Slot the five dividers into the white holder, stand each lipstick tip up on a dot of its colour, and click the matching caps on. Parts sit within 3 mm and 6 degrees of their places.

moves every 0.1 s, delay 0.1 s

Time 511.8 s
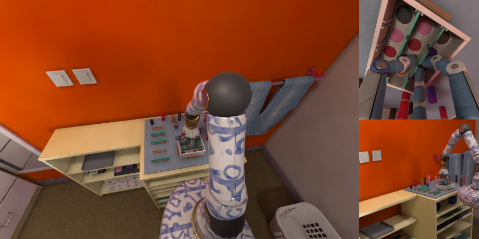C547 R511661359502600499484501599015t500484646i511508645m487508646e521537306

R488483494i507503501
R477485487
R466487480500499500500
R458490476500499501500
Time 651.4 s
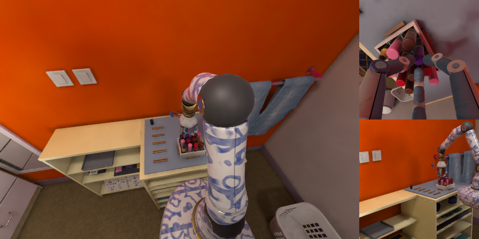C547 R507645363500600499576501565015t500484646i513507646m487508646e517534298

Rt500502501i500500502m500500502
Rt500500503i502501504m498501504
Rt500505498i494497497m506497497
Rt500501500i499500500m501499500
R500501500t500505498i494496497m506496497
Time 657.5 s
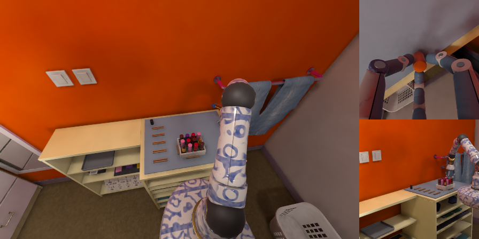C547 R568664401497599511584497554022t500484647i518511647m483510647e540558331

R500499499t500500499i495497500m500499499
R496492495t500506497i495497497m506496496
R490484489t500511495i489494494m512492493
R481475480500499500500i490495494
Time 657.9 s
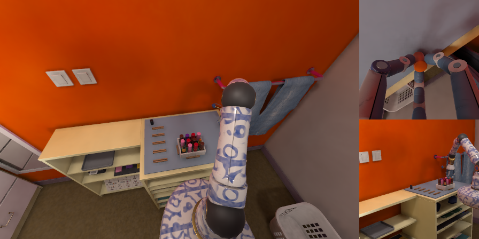C547 R567663400497599511584497554019t500485647i516509647m483510647e540557330

R473472472500498500500
R467472467499497500500m513492494
R464474464499496500500t500510495i489494494m514491493
R463475463499496500500t500512494i487493493m516490492
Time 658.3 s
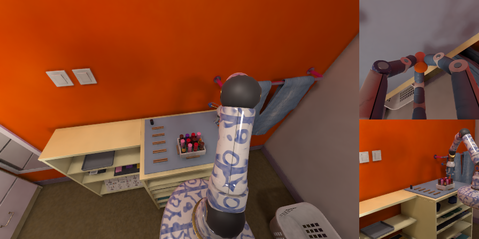C547 R555651388497599511582496557017t500486647i516509646m484510647e532542314

R463476463499497500500i486493493m516490491
R462478463498497500500
R461480463498496500500
R462482463498496500500
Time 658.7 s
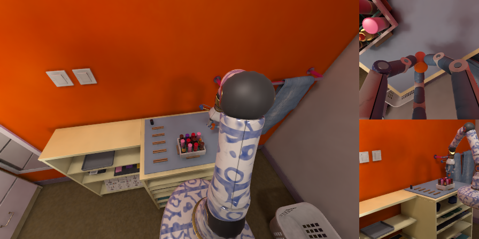C547 R540641372497599511579495561017t500487647i515509646m484509647e527532296

R464486464
R471493471499498501500
R480499481499498501500
R490502491
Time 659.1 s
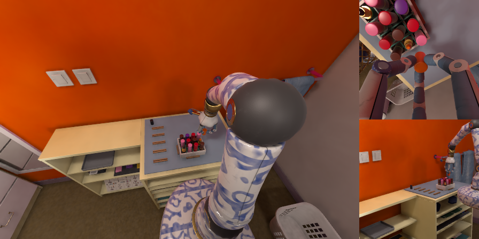C546 R527636359497599510577496564017t500487647i515509646m484509647e527529283

R496501497t500508496i491496496m512492494
hold
hold
R499502500497500500500t500508497i491497497m510493495
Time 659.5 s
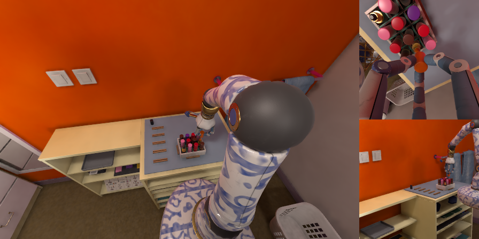C547 R525637357497599510576496564017t500486647i516509646m484509647e527529283

R499506499495500500500t500506497i493498497m508494496
R499511500495500500500t500505498i495498498m507495497
R499514501496500499500t500504498i496498498m506496497
R500514501497500499500
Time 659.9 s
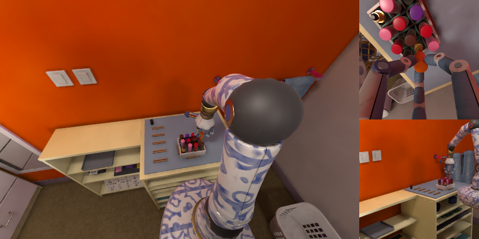C547 R524640357497600503576500565018t500486647i516510646m484509647e525530289

R500512500499500500500t500503499i497499499
R500509499m505497498
R500506500
R500504500
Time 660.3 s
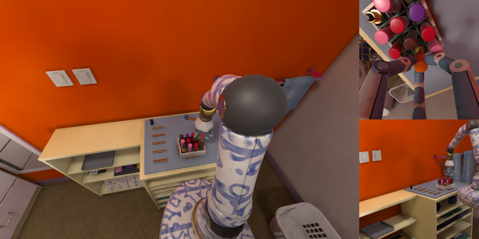C547 R524644357497600502576501565019t500486647i516510646m484509647e525531291

R500503500
R500502500
hold
hold
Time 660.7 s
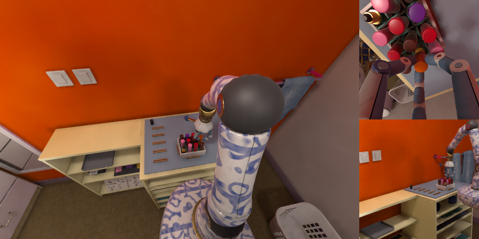C547 R524646357497600502576501565019t500486647i516510646m484510647e524531292

hold
Rt500502499i498499499m503498499
Rt500499500i499500500m501500500
Ri501501500m499500500
Rt500498500i502501500m499501500
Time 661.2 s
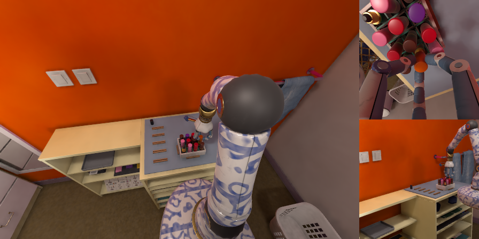C547 R524646357497600502576501564020t500485647i517510647m483510648e524531292

Rt500498500i502501500m498501500
Rt500497500i503502500m498501500
Rt500494500i503502500m497501500
Ri502501500m499500499
